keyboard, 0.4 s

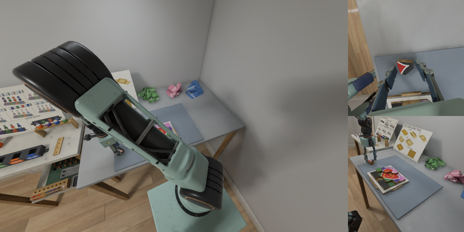R -338 655 312, 0 100 0, -50 0 87, 63. Base. Camera 705, 0 75 66, 100 0 0

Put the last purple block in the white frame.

> x53
